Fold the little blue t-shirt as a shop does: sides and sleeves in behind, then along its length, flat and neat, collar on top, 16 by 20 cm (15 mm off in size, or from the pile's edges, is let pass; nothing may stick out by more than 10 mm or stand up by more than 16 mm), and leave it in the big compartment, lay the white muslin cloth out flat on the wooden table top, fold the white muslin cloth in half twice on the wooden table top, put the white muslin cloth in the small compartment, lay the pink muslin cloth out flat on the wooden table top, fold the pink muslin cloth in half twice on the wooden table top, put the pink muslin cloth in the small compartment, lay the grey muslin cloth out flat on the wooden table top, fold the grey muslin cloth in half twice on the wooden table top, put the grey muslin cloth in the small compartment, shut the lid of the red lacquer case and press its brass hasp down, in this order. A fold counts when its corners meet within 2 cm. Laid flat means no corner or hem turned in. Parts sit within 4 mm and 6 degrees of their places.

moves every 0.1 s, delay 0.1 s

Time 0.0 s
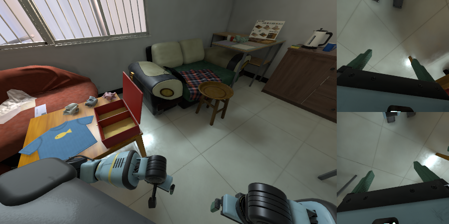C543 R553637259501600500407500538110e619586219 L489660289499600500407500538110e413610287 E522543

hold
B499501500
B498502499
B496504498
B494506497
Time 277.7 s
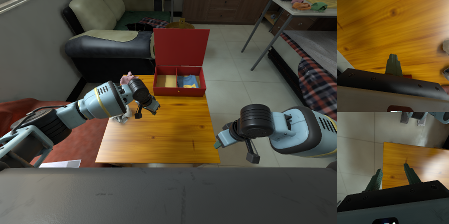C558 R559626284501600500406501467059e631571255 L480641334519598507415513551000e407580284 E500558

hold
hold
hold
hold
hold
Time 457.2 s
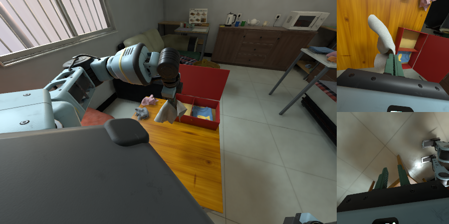C545 R594645242500600500423500436027e597591165 L509590359511594533531466589002e427550349 E550545

L523500494500505500500 B500499523
L524499494500505499500 B500500524
L524500494500504499500 B500500524
L524500493500504500500 B500499523
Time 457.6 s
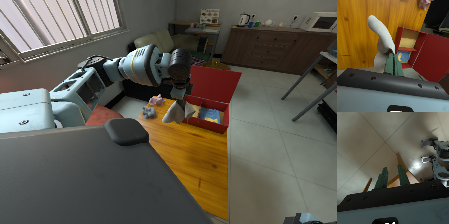C545 R594645242500600500423500436027e597591165 L519590356513594532537466586002e437551350 E550545

L525500492500505500500 B500499524
L526500491500505500500 B500500525
L525500491500505500500 B500500525
L524500491500505500500e523498500 B499500524
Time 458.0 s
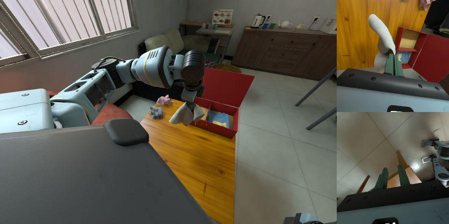C545 R594645242500600500423500436027e597591165 L530590352515594530544466583002e448552351 E550545

L524500490500505500500 B499500524
L524499489500505499500 B500499525
L524500489500505499500 B500499525
L525500489500505500500 B500500525
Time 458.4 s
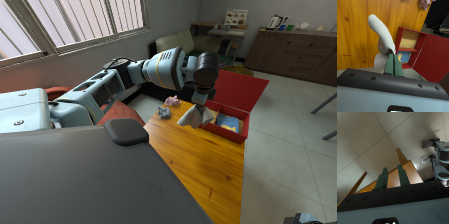C545 R594645242500600500423500436027e597591165 L541590348518594529550466580002e458552350 E550545

L523500489500505500500 B500500524
L522500489500505500500 B500499524
L523500488500505500500 B500499524
L523500487501505500500 B500500524
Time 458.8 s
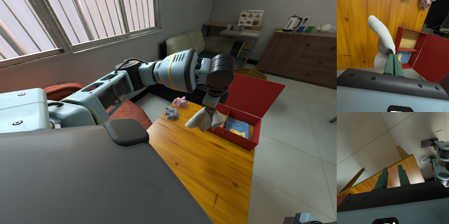C545 R594645242500600500423500436027e597591165 L551590343520594527556466576002e468553349 E550545

L521500487501505500500 B500500523
L520500488500504499500 B500500522
L520499487500504499500 B500500522
L519500487500504500500e518496494 B500499522
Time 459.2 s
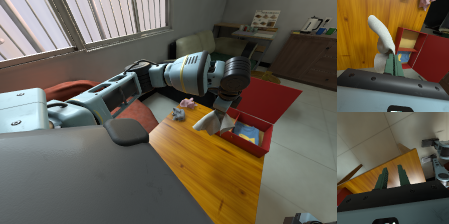C545 R594645242500600500423500436027e597591165 L560590337522594527561465572002e476553346 E550545

L518500487500504500500 B500499521
L518500487500505500500 B500500521
L517499488500504500500 B499500520
L516500488500504500500 B499500519
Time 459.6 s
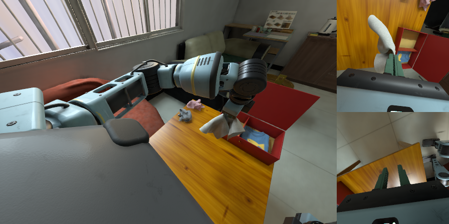C545 R594645242500600500423500437027e597591165 L568590331523594525565466568002e484552343 E550545

L515500487500504500500 B500500518
L515500488500503499500 B500499517
L514500489500503499500 B500499517
L513500489500503500500 B500500516
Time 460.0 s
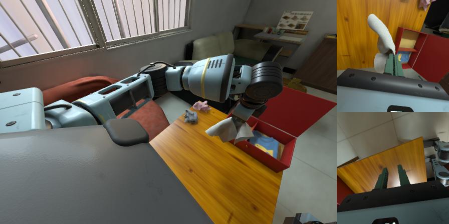C545 R594645242500600500423500436027e597591165 L575590326525594524569466564002e490552339 E550545

L512500490500503500500 B500500515
L511500491500503500500 B500500514
L510500491500503500500 B500500513
L510500491500502500500 B500500512
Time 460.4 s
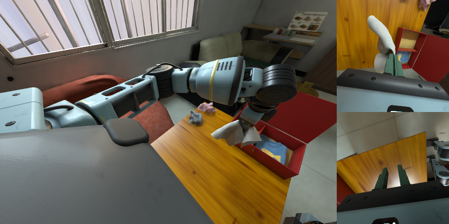C545 R594645242500600500423500437027e597591165 L580590322526594523572466561002e495552336 E550545

L508500492500502500500 B500500511
L508500492500502500500 B500500510
L507500494500502500500 B500499509
L506499494 B500499507
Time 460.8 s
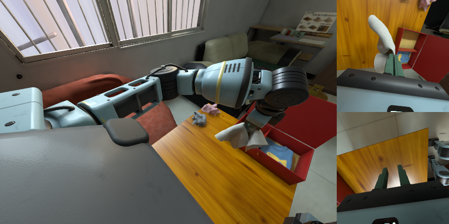C545 R594645242500600500423500437027e597591165 L583590318526594522574466559002e498552334 E550545

L505499495500501500500 B500500506
L504500496500501500500 B500500505
L503500497 B500500505
B500500504
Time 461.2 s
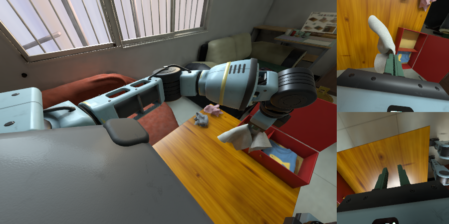C545 R594645242500600500423500437027e597591165 L585590316526594521574466558002e500552332 E550545

L501500499500501499500
L501500499
L500500499500500500500
L500500500
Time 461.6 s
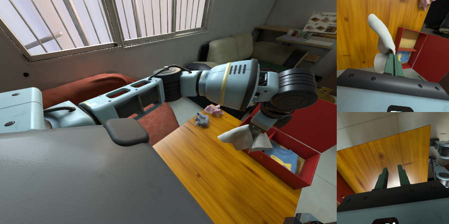C545 R594645242500600500423500436027e597591165 L585590316527594521575466557002e500552332 E550545

hold
hold
hold
E491501
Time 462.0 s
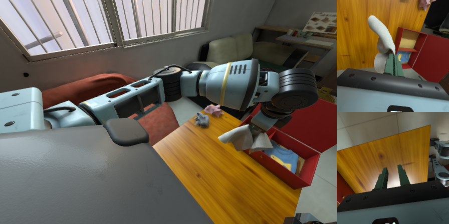C545 R594645242500600500423500436027e597591165 L585590316527594521575466557002e500552332 E550545

E467503
E433507
E401510
E378512
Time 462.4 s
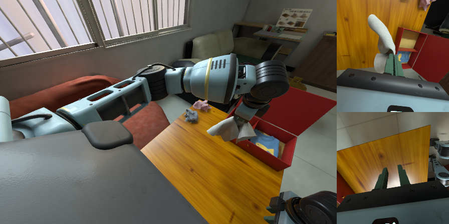C547 R589645264500600500440500420027e610590190 L563589334521594527559466573002e476551330 E537546

E371513
E379512
E403510
E437506
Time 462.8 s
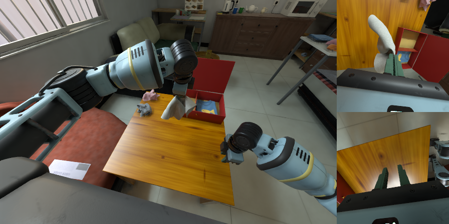C550 R559643305500600500488500401027e615589251 L502588352505594534514466593002e429550305 E506549

hold
hold
hold
hold
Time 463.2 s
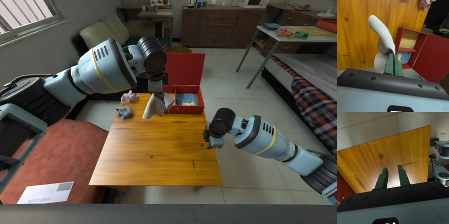C550 R551643311500600500499500400027e612589264 L488588352501594534504466594002e421550297 E500550

hold
hold
hold
hold
R499499501500500503500 L500499499
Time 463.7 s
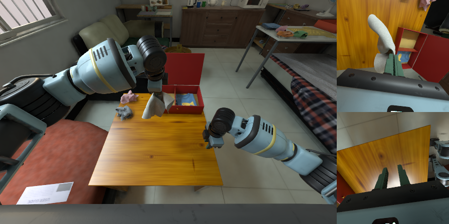C550 R551643311500600500499500400027e612589264 L488588352501594534504466594002e421550297 E500550

R498497503500500506503 L500499497
R498495505500500510500 L500499495
R496493507500500513505 L500498493
R495493507500500515500 L500498493
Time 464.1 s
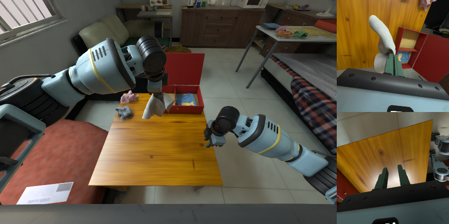C550 R550641313486599500499500400027e614589262 L488587350501594534504466594002e420550297 E500550

R494493507500500516507 L500498492
R494493508501500516500 L500498492
R494492508501500516500 L500498492
R493492508500500516500 L500498492
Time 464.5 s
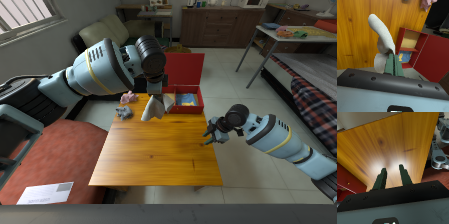C550 R547638316463593500499500400034e617589258 L488586346501594534504466594002e419550296 E500550

R492492508500500517504 L500498492
R492493507501500516500 L500498492
R492493508501500516500 L500497492
R491492508500500516500 L500497492
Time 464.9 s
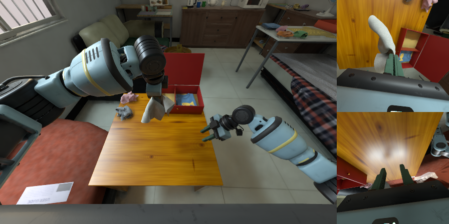C550 R544635319442581501499500400038e618591255 L488585343501594534504466594002e418550296 E500550

R491493507500500516500 L500498492
R491493507500500516500 L500498492
R491493507501500516503 L500497492
R490493507501500516500 L500497492
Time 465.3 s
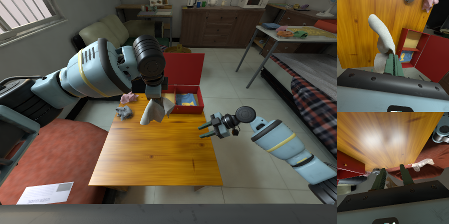C550 R539632323424565500500500400041e615595253 L488584339501594534504466594002e417550296 E500550

R489493507500500516500 L500497492
R488493507500500516500e489510501 L500497492
R487493507500500516500e487510501 L500497492
R487494507500500516500e484512501 L500497492
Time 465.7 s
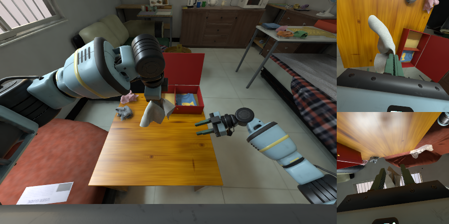C550 R534629325410544500500500400041e610600253 L488583335501594534504466594002e416550296 E500550

R486494507500500516503e482513501 L500497492
R485494506500500516500e481512502 L500498492
R485493506500500516500 L500498492
R486494506500500515500 L500497492
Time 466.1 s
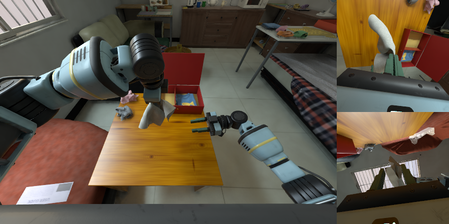C550 R527626328402521500500500400044e601605255 L488582332501594534504466594002e415549296 E500550

R487495506501501514500 L500498492
R489496504500501511500 L500498494
R492497503500500508500 L500499496
R496498502
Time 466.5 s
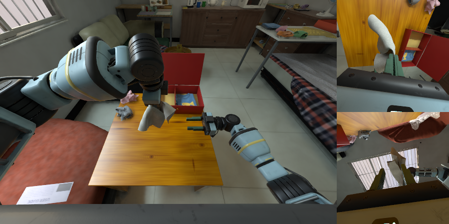C550 R523625330400504501499500400044e594608256 L488581329501594534504466594002e415549295 E500550

hold
R500500500
hold
hold
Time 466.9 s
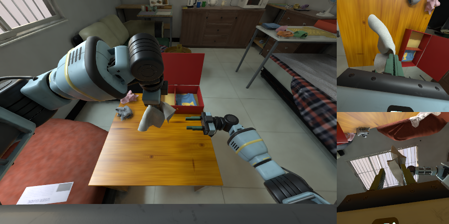C550 R522624330400503501499500400044e593608256 L488581329501594534504466594002e415549295 E500550

hold
hold
hold
hold
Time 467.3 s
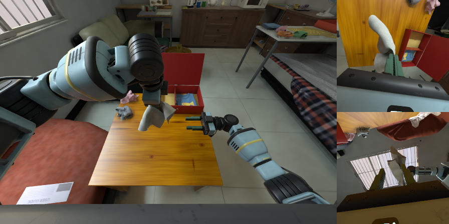C550 R522624330400504501499500400044e593608256 L488581329501594534504466594002e415549295 E500550

hold
hold
hold
hold
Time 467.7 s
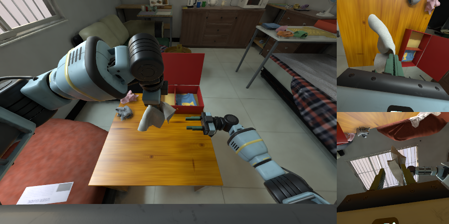C550 R522624330400504501499500400044e593608256 L488581329501594534504466594002e415549295 E500550

hold
R499500500500501501500 L500499500500498500500
R498500500500503501500 L500499500500496500500e502495501
R496500500500505502500 L500500500500494500500e501490501
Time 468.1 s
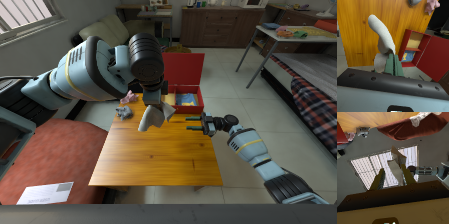C550 R522624330400503503497500400044e593609255 L488581329500594534501466594002e415548296 E500550

R494499500500506502500 L500500500500491500500e502487501
R493499499501507502500 L500500499500490500500
R493499499501508503500 L500500500500490500500e504490501
R493500499500508503500 L500501500500490500500
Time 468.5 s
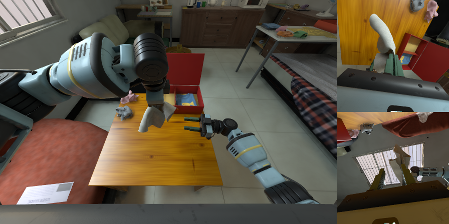C550 R519625330401499513487501401044e592613250 L488581329495594534488466593002e417544296 E500550

R493499500500508503500 L500499500500489500500e507490502
R493499500501508503500 L500501500500489500500
R494499500501508502497 L500499500500490500500e506489501
R494499500501508502500 L500499500500490500500e504484500
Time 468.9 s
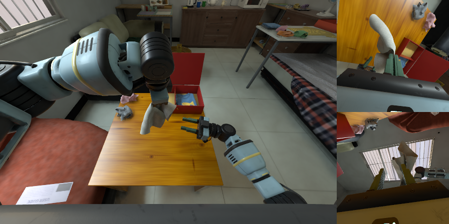C550 R516623330403495525475501403041e591616243 L488581329490594533473466590002e419540297 E500550

R493500499500508503500 L500500500500489500500e505484500
R493500499500508503500 L500501500499489500500
R493499500501508503500 L500500500500490500500e508493501
R493500500501508503500 L500500500500490500500e505491500
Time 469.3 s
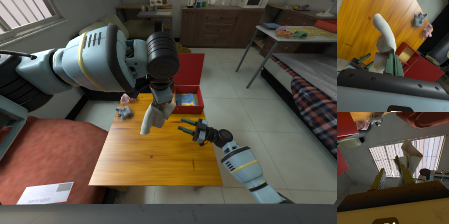C550 R513623330407491537463501407041e587619237 L489581329484594530459466584002e422535297 E500550

R493499500500508502500 L500499500500489500500e507488500
R494499499500507502500 L500500500500490500500
R494500499501507502500 L500501500500491500500
R495500500501506502500 L500500500500493500500
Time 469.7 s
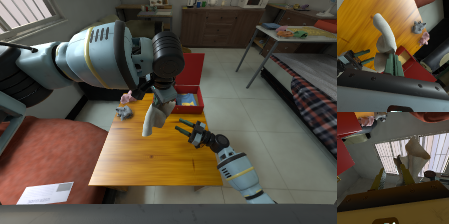C550 R510623330413487547453501412041e582622232 L488581329480594528446466577002e424532297 E500550

R497500500500504502500 L500500500500495500500
hold
hold
hold
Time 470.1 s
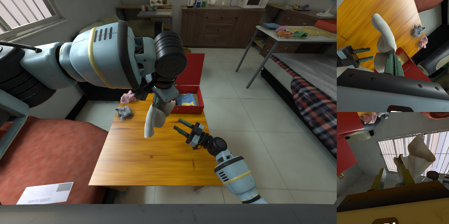C550 R509623330415486550449500414041e580623230 L488581329478594527443466575002e425532297 E500550

hold
hold
hold
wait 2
R497499501500500500497
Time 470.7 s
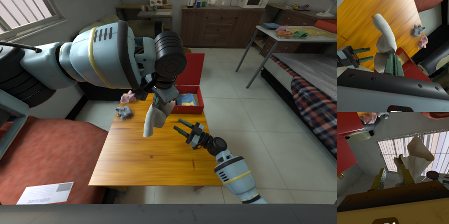C550 R509623330415486550450500414041e581623230 L489581329478594527443466575002e425532297 E500550

R494499502500500500496
R491499504
R489498506
R488498506
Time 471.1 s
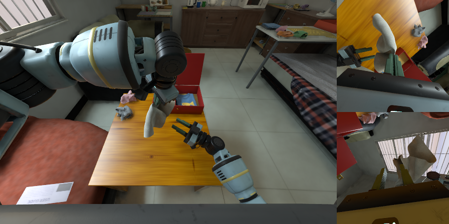C550 R505622332415486550450500414037e578623232 L488581329478594527443466575002e425532297 E500550

R488498505500500500497e496499508
R491499504
R494499504
hold
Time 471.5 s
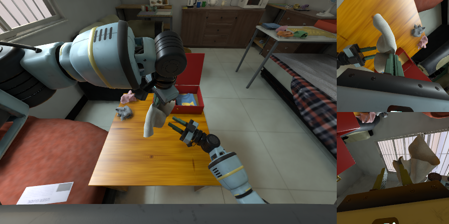C550 R501622334415486550450500414034e576623235 L488581329478594527443466575002e425532297 E500550

R499500500
hold
hold
R498500501
R495499503500500500497
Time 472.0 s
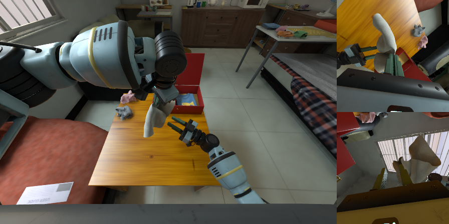C550 R501622334415486550450500414034e576623235 L488581329478594527443466575002e425532297 E500550

R491498505
R489498506500500500497
R488498506
R489499506
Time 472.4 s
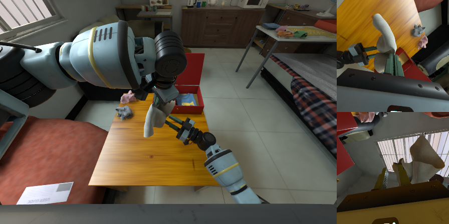C550 R496621336415486550450500414029e573622238 L488581329478594527443466575002e425532297 E500550

R491499505
R494499504
hold
hold
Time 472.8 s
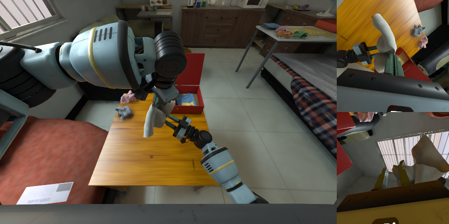C550 R494620338415486550450500414029e570622240 L488581329478594527443466575002e425532297 E500550

hold
R500500500500500500490
hold
hold
hold
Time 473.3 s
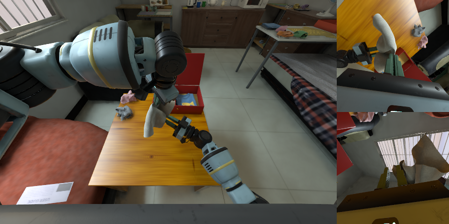C550 R494620338415486550450500414019e571622240 L488581329478594527443466575002e425532297 E500550

R500500500500500500491
hold
hold
hold
R500500500500500500490
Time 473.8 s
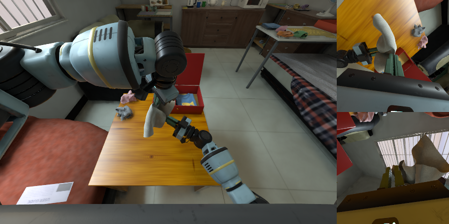C550 R494620338415486550450500414010e571622240 L488581329478594527443466575002e425532297 E500550

hold
hold
hold
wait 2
R501499499499499497500 L499500500499501499500
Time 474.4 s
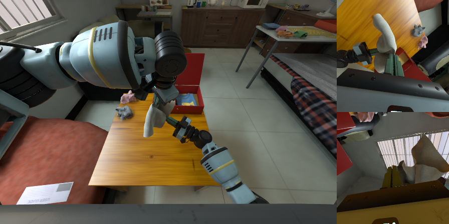C550 R494620338415486550450500414002e571622240 L488581329478594527443466575002e425532297 E500550

R503498499497498494500 L498500500499503498500
R505495499496497491500 L497501500499505497500
R507493499495495488500 L496502500499507496500
R508493498495494487500 L496502500499508495500
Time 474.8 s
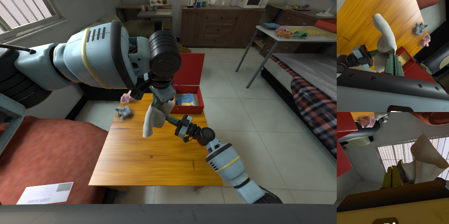C550 R496619337411500546454501411002e583618246 L487581329485595526447469579002e421533297 E500550

R508492498494494486500 L496502500499509495500
R508492498494495485500 L495503500499509495500e483502496
R509491498494495485500e531468527 L496503500499509495500
R509491497493494486500e524470524 L496502499499509495500
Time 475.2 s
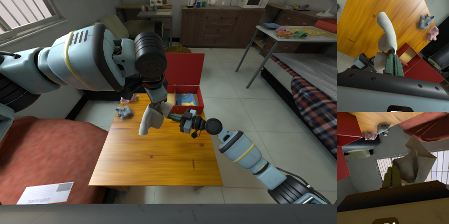C550 R500615337411523539461503408002e599605257 L485582329495596527457474586002e413535295 E500550

R509491497493494486500 L497503500498509495500
R508490497494494486500 L497503500498509495500
R508490498494494485500 L497504500499509495500
R508490498494494485500 L497503500499509494500
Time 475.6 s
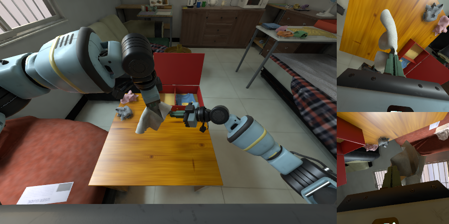C550 R504611336415545528469502405002e604594266 L484584329506597524467479592002e407538293 E500550

R508490497494495485500 L498503500498508494500
R507489497495495485500 L498503500498507495500
R508489497497494485500 L499503500498507495500
R508489497498494485500 L499504500497507494500
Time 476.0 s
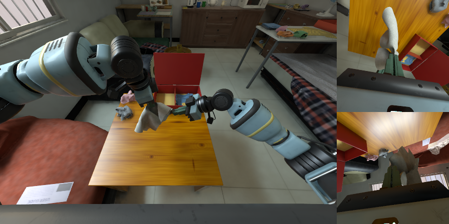C550 R508606335426565518477501403002e604584274 L483585329517596520477484596002e402542291 E500550

R508488497498495484500 L499504500497506494500
R507487497498495484500 L498504500497506494500
R507487497498494485500 L499504500497506494500
R508487497497494485500 L499505501497506495500
